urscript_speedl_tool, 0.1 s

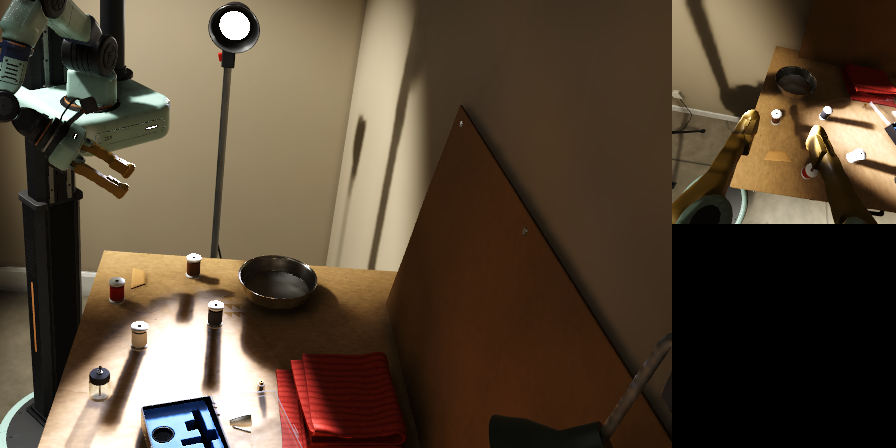R -296 638 1248, 85 52 10, 7 7 -99, 56. Camera 1741, 7 48 88, 99 -14 0

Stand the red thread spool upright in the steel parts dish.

speedl(in_tool([-0.146, 0.113, 0.061, -0.45, -0.50, 0.21]), a=5)
rq_move(112)
